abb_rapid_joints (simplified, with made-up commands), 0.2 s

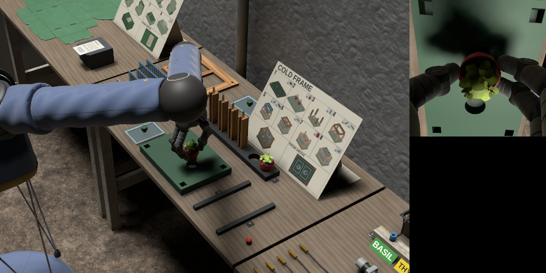R joints 119 52 -124 122 -72 9 -25, 636 -325 873, 0 -1 -100, -100 -1 0, 42, tips 0 -32 176, 15 33 178, -15 31 178. Torso joints 595. Base. Camera -244 -1785 2237, 43 67 -61, 84 -54 -1
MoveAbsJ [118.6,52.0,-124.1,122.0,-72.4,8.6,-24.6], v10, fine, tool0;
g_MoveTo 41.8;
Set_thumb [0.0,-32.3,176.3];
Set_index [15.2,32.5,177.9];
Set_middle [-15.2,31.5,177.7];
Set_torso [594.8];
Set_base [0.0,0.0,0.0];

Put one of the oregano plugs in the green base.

MoveAbsJ [117.1,52.2,-124.3,121.5,-71.7,7.8,-24.8], v100, fine, tool0;
g_MoveTo 27.2;
Set_thumb [0.0,-24.3,174.2];
Set_index [15.2,26.9,176.6];
Set_middle [-15.2,26.6,176.4];
